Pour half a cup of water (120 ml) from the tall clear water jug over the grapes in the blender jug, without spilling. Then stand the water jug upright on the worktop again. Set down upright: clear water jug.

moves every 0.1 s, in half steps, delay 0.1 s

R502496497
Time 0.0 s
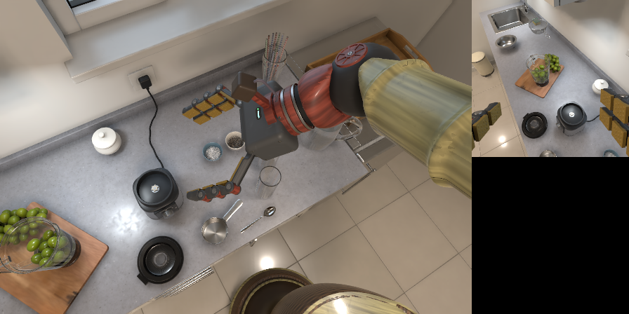C567 R486614300423563493494504600132e565523215

R502500497
R502508497e499512502
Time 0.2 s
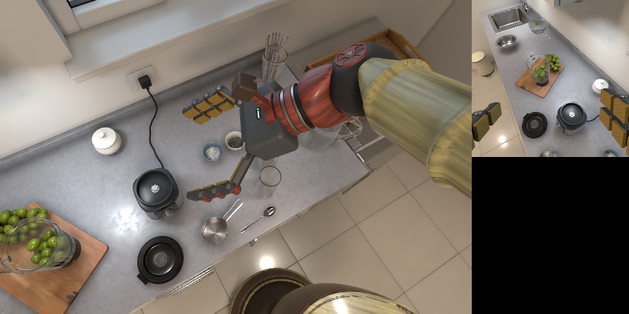C567 R486614300423563493494504600132e565523215

R502518497e500524500
R502530497e500534500
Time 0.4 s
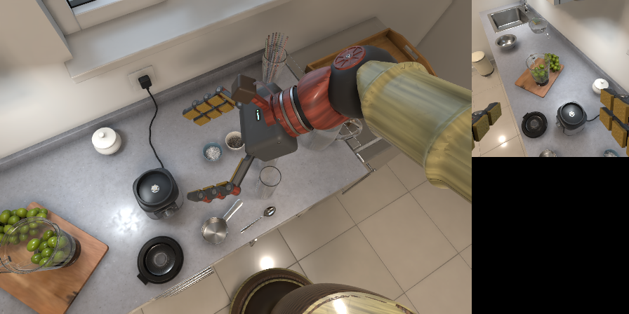C567 R486616300423563493494504600132e565524215

R502538497e499540502
R502546497e499544506
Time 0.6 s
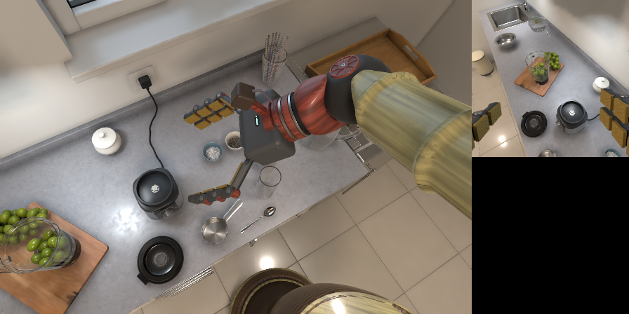C567 R486620300423563493494504600132e565528215

R502548497e499544506
R502542497e498542503
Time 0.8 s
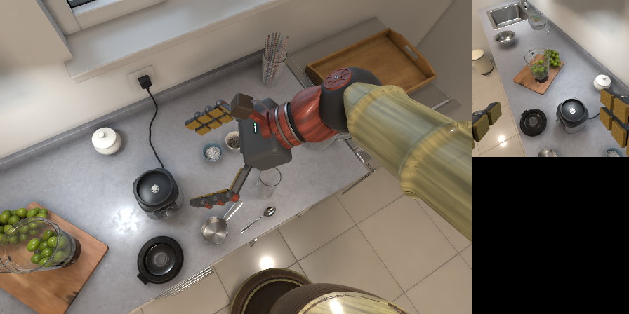C567 R486625300423563493494504600132e565532215

R502538497e499540502
R502536497e499540502
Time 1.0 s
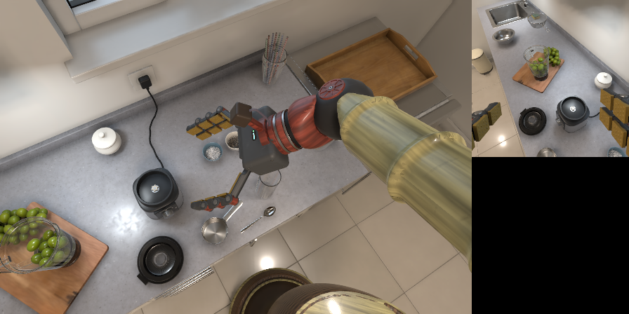C567 R486630300423563493494504600132e565537216

R502536497e500540500
R502536497e499542502
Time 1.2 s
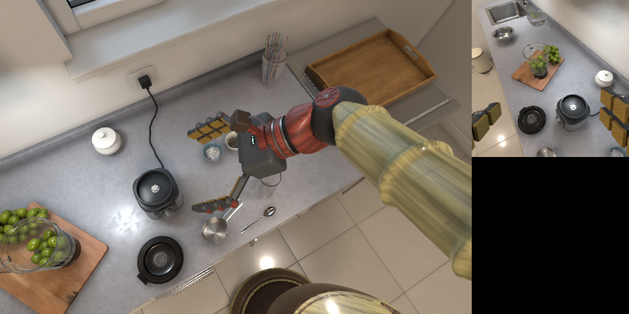C567 R486634300423563493494504600132e565541216

R502538497e499542502
R502536497e500542500
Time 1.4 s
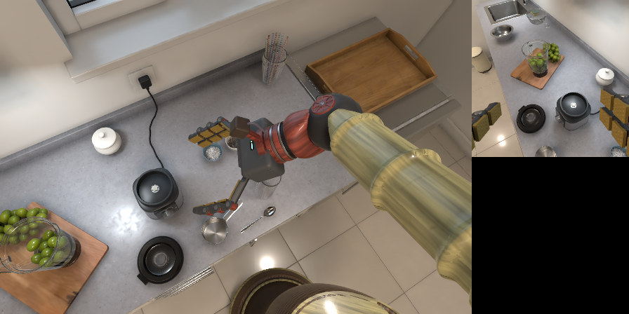C567 R486639300423563493494504600132e565546216

R502536497e500542500
R502538497e499542502
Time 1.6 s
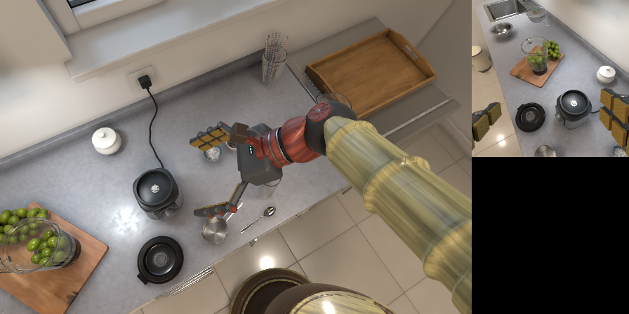C567 R486643300423563493494504600132e565551216

R502540497e498542503
R501538498e499540502
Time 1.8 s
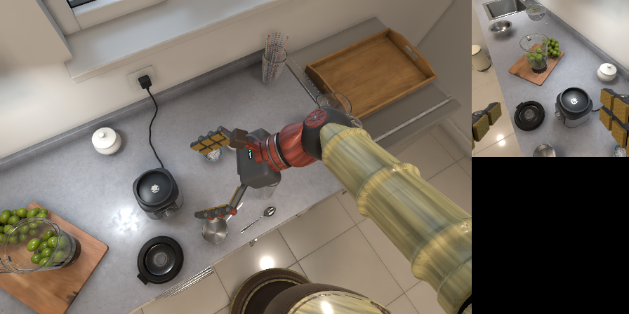C567 R486648299423563493494504600132e565555216

R501538498e499540502
R502536497e500540500
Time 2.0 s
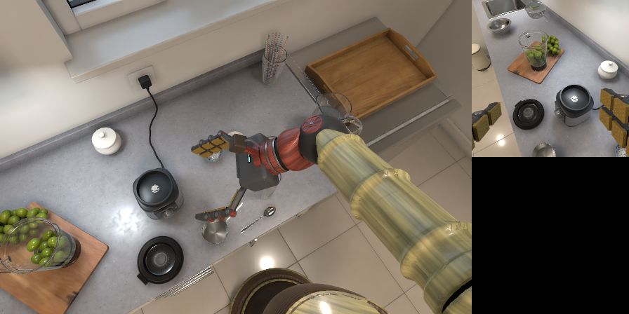C567 R486654300423563493494504600132e565562216

R502534497e500540500
R504534498e500540500
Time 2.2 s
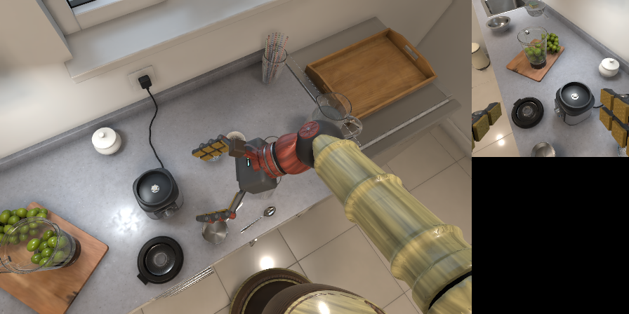C567 R486657300423563493494504600132e565564216

R504532498e500540500
R502522497e500536496
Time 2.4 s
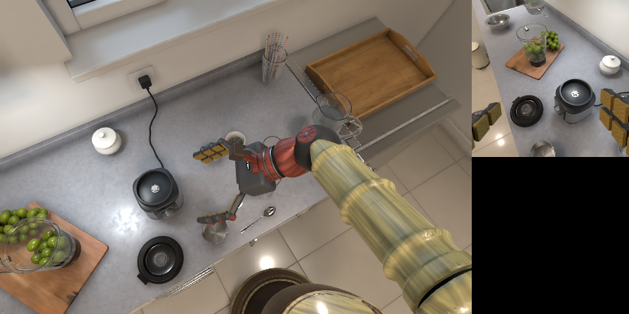C567 R486661300423563493494504600132e565568216

R501510498e499522497
hold
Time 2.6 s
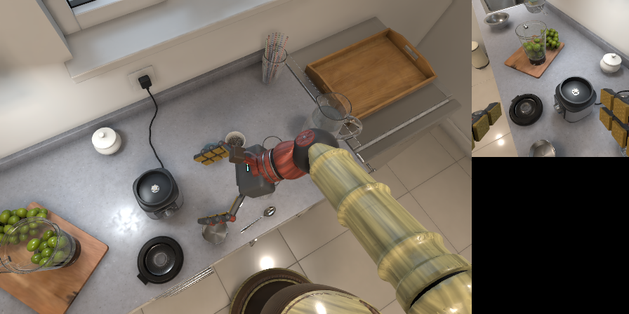C567 R486663300423563493494504600132e565572215

hold
R502498497
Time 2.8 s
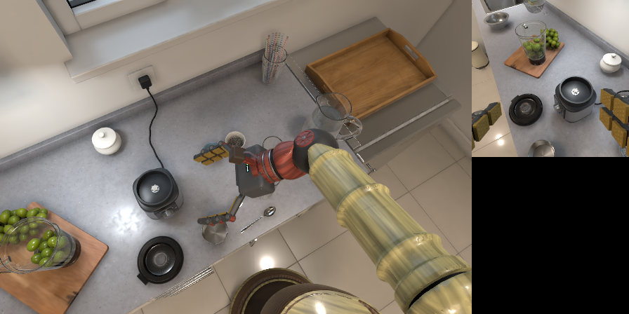C567 R486663300423563493494504600132e565573215

hold
hold
R500498504501504498500
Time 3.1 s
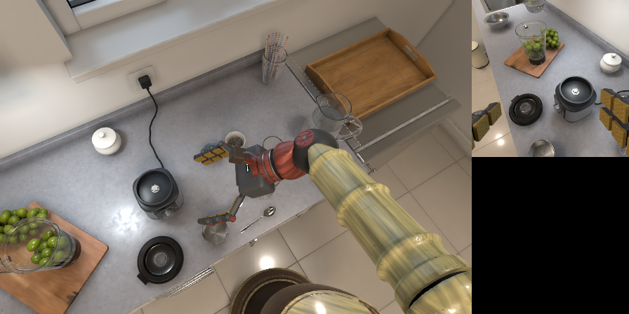C567 R486664300423563493494504600132e565573215

R500500516501510498500
R501500531504516498500
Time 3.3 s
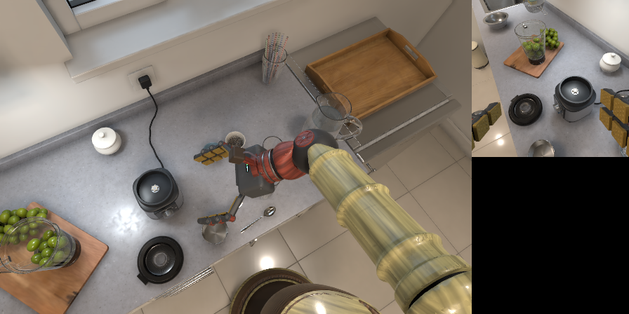C567 R486664300423563494495504600132e565573215

R504500544502522497500
R510500554503528495500
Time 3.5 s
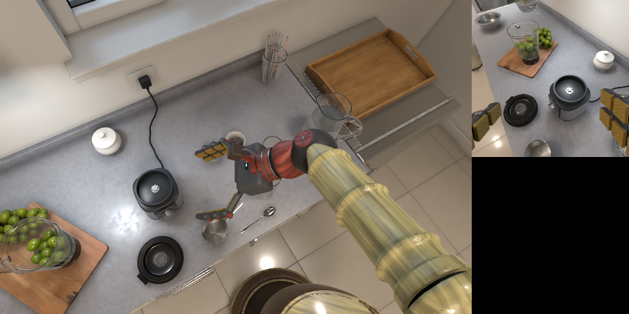C567 R486664304423564499501503600132e565573215

R517502561503534495500
R527502557505538496500
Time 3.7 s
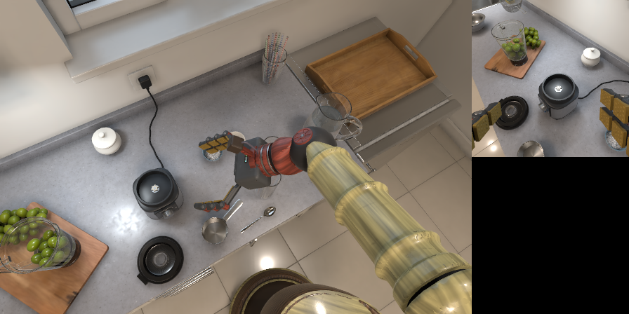C567 R487664310425565507511503599132e565573216

R536502553505540496500
R543502546504540498500
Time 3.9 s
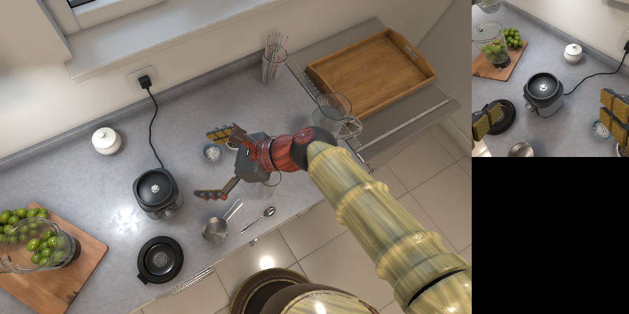C567 R489665317427566517525502597132e565573215

R548500540504538498500
R553502536502538497500
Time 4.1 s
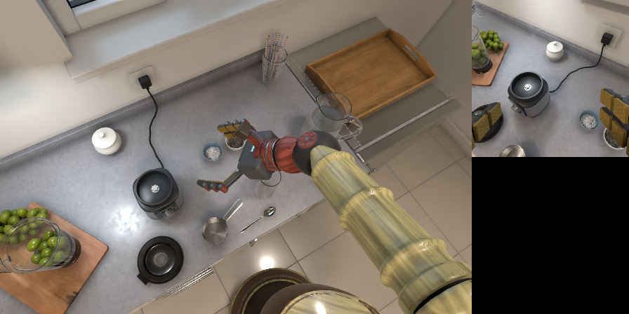C567 R493665322431567528538500592132e566573213

R557502533503538499500
R560502528503538499500
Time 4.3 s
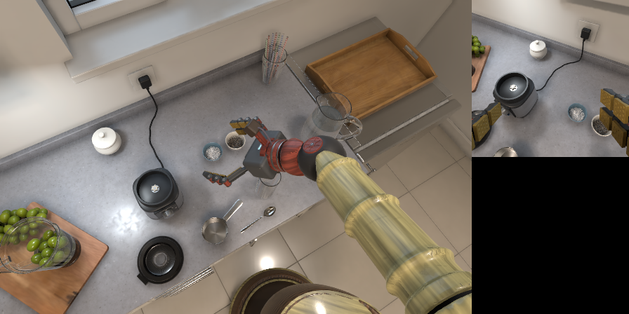C567 R499666327436567538551500586132e567573211

R562502525503540499500
R564504521503540499500
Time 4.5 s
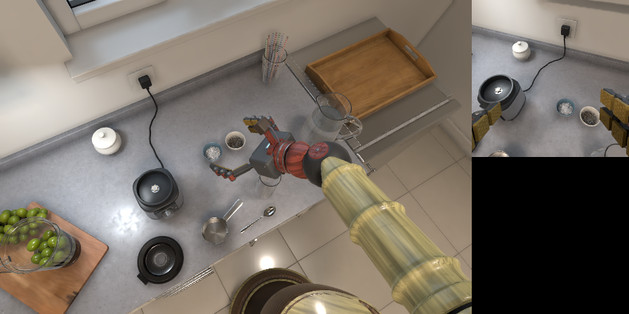C567 R505667330442567547562500578132e567573208

R563504519504538500500
R566504518504538500500
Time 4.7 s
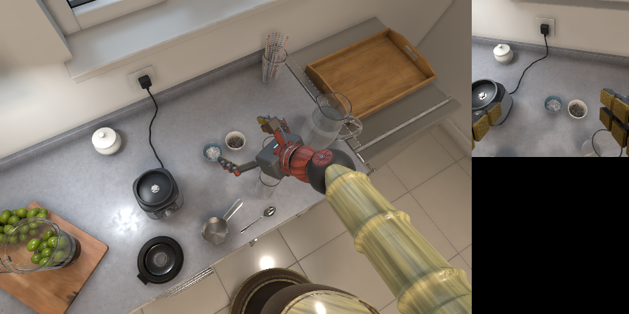C567 R512667333449566555573499568132e568573205

R567504516504538500500
R568506514504538500500
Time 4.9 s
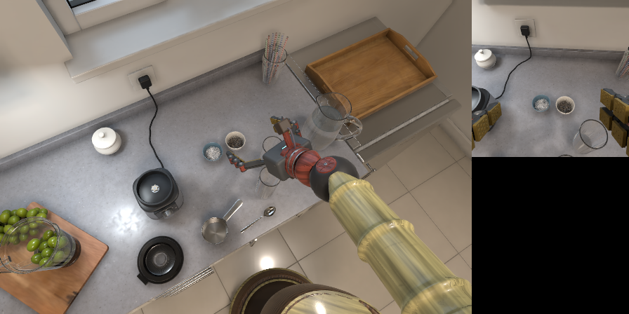C567 R518668336457565563582499557132e569573203

R568508514504540500500
R571510514504540500500
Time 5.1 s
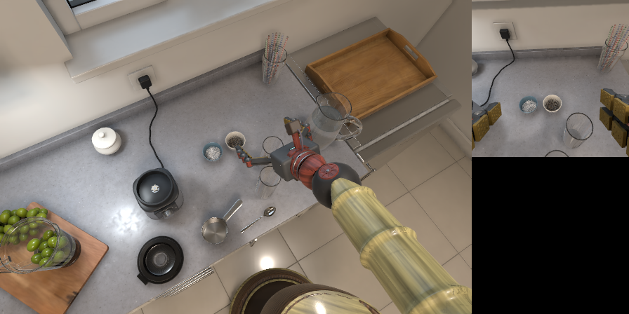C567 R525669338466564569589499545132e569573202

R572510512506538501500
R572510512506538501500
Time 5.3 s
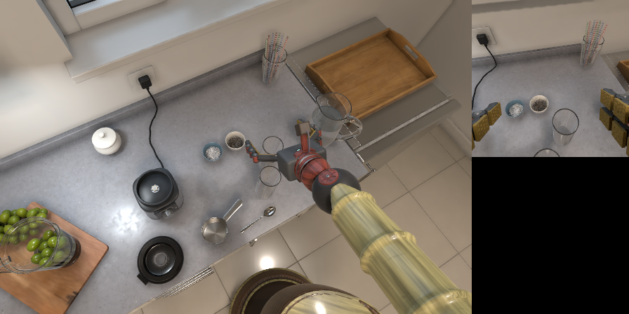C567 R533670339476563574595499532132e569572202

R573514510506538501500
R575516511506538501500
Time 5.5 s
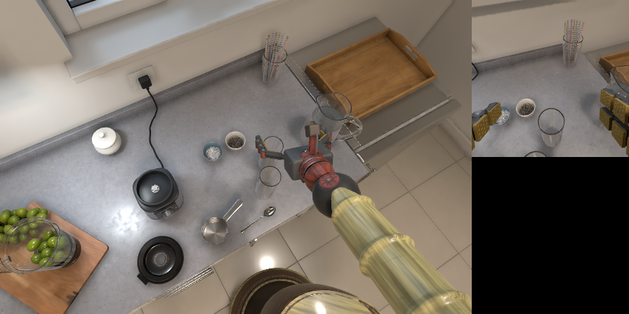C567 R540671341486561578598499518132e569573201

R575518511507538500500
R574520513507538500500
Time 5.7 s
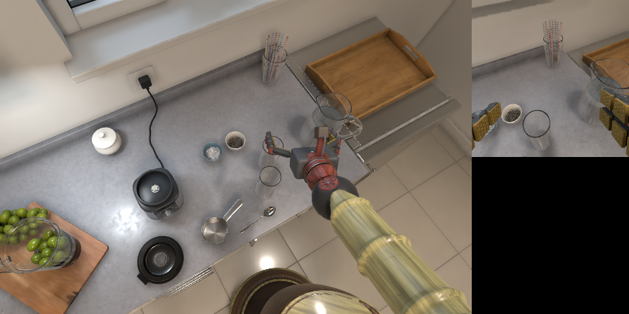C567 R548673343496559581600500504132e569574203

R574524513507538500500
R572526516508538498500
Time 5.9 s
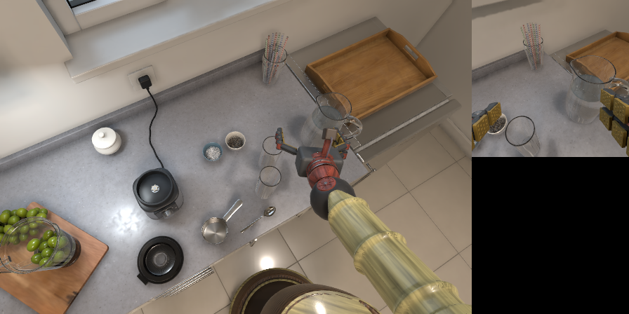C567 R558676345510557582599501487132e568576207

R569532517509538496500
R556536519507534495500
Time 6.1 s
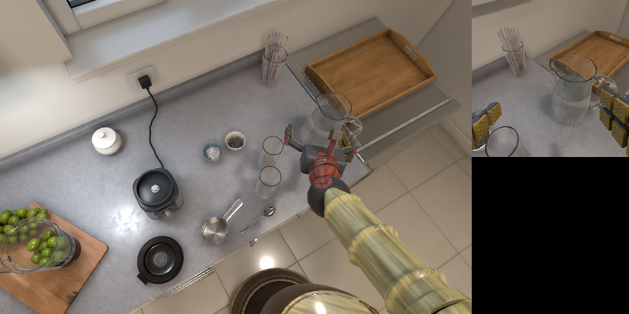C567 R563678346519555581597501477132e567576210

R543534518506528497500
R530526515506520497500
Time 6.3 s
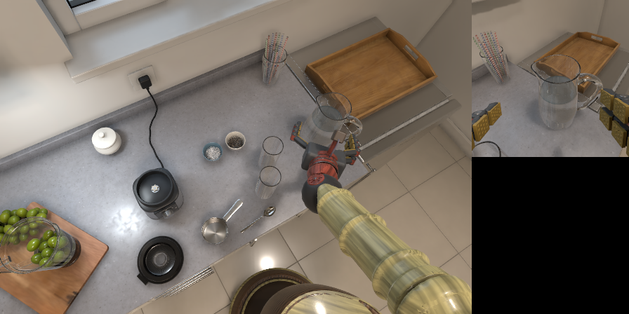C567 R570683349530553580594501465132e566578217

R519518507504512498500
R510506499
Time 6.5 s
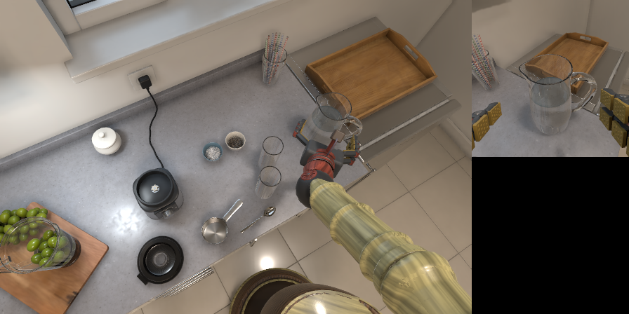C567 R573686351536551578591501458132e564580223

R504498498501502498500
hold
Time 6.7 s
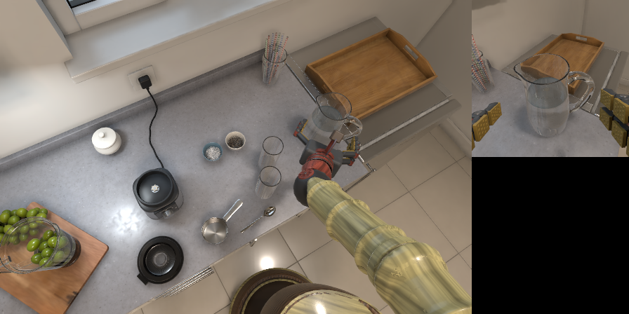C567 R574688352538550578590501456132e564580225

R501498498
hold
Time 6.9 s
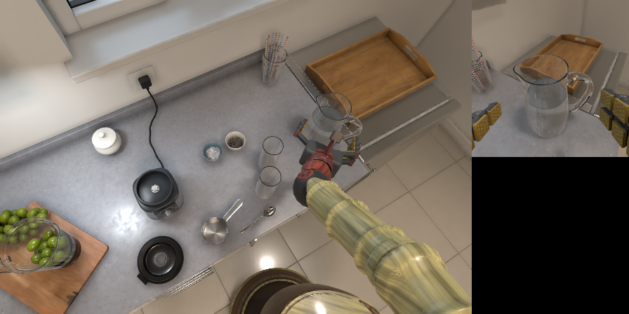C567 R574687352539550578589500455132e564580225

R504504505
R508512514
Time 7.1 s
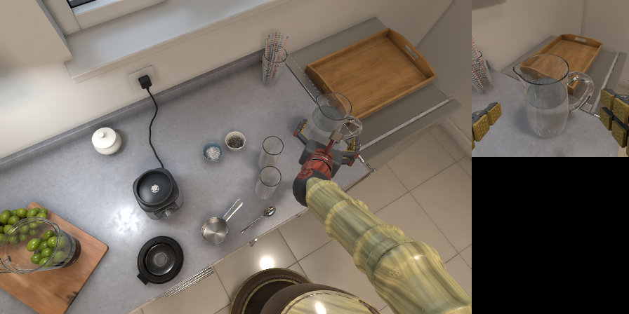C567 R574687352539550577589500455132e564580225

R510526527
R513536538500498500500
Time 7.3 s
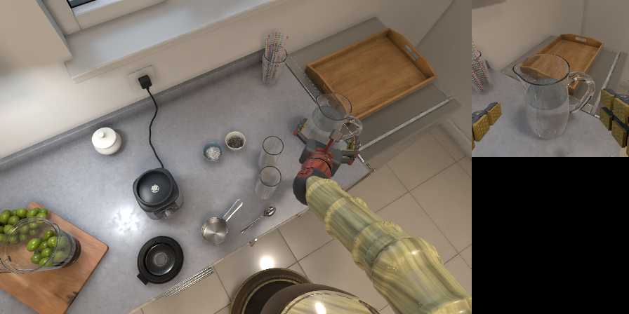C567 R574689353539550577589500455132e563581228

R516544544
R518544548
